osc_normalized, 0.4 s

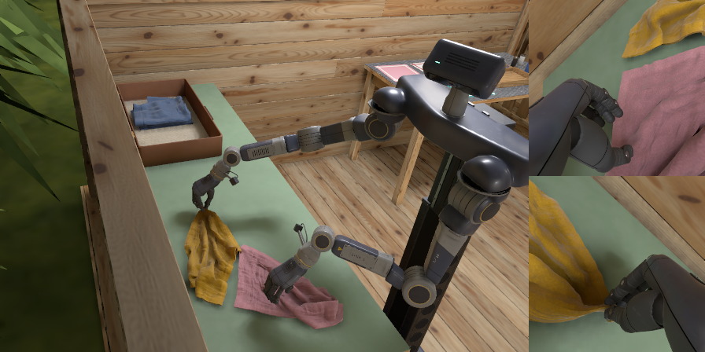R 616 -474 37, 1 -1 -100, 100 4 1, 0, tips 15 37 125, 22 51 126, 4 51 127, -13 47 122, -27 49 109. L 509 17 61, -1 1 -100, -100 -1 1, 39, tips 14 -19 124, 20 -73 126, 4 -73 125, -13 -73 122, -28 -76 109. Base. Camera 991 843 1165, -35 -74 -58, -93 37 9

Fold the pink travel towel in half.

[-0.014, 0.056, 0.001, 0.000, 0.002, 0.036, 1.00, 0.000, 0.000, 0.000, 0.000, 0.000, 0.000, 0.000, 0.000, 0.000, 0.000, 0.000, 0.000, 0.000, 0.000, 0.000, 0.000, -0.317, 0.147, 0.002, -0.002, -0.141, 0.22, 0.000, 0.000, 0.000, 0.000, 0.000, 0.000, 0.000, 0.000, 0.000, 0.000, 0.000, 0.000, 0.000, 0.000, 0.000, 0.000, 0.000, 0.000]
